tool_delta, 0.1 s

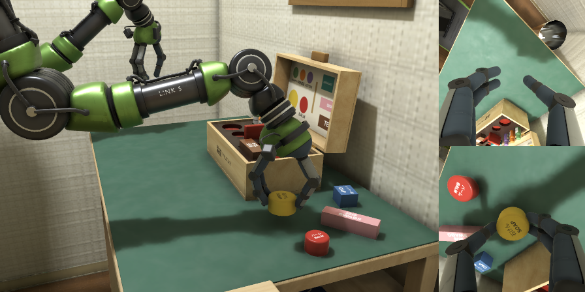R 116 344 666, 1 100 -1, -91 1 41, 44, tips 0 -30 145, 12 30 147, -12 31 146. L -206 206 1197, 0 100 0, 58 0 82, 36, tips 0 27 145, 12 -26 146, -12 -26 146. Base. Camera 397, 0 34 94, 100 0 0

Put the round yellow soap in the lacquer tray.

R502505475500500499486t500508498i500492498m500493499 L500500500500500500501t500500500i500500500m500500500 B500500500
